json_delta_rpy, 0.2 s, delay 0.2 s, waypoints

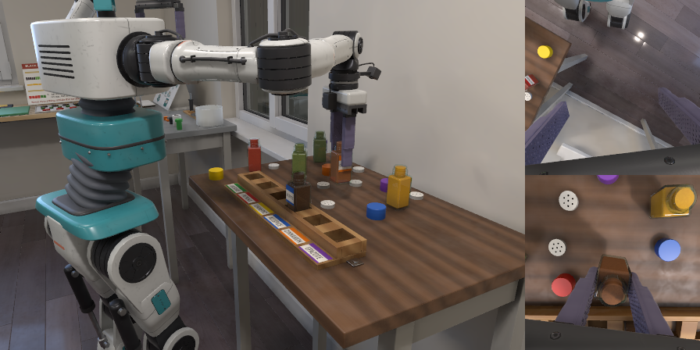R 368 -480 115, 1 0 -100, -49 -87 -1, 42. L 315 140 359, 0 0 -100, -30 95 0, 128. Base. Camera -468 -1007 412, 69 65 -33, 68 -73 -2

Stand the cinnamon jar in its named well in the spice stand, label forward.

{"right": {"position": {"x": -98.1, "y": -34.3, "z": 64.0}, "rotation": {"roll": 0.0, "pitch": 0.6, "yaw": -45.2}, "grip": 0.28}, "left": {"position": {"x": -0.5, "y": 0.0, "z": 0.1}, "rotation": {"roll": 0.1, "pitch": -0.1, "yaw": -0.4}}, "base": {"forward": -0.7, "left": 0.0, "turn_left": 0.0}}
